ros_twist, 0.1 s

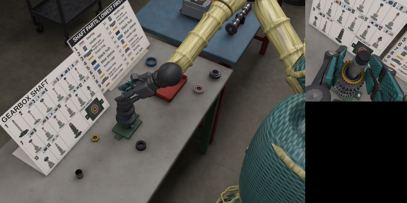R 689 154 211, 66 40 -64, 52 -86 0, 47. Base. Camera 48 746 1223, 41 -49 -77, -77 -64 0

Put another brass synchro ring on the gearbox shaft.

twist: {linear: {x: 0.001, y: 0.000, z: -0.037}, angular: {x: 0.00, y: 0.00, z: 0.00}}
gripper: {position: 0.032}
cmd_vel: {linear: {x: 0.000, y: 0.000}, angular: {z: 0.00}}
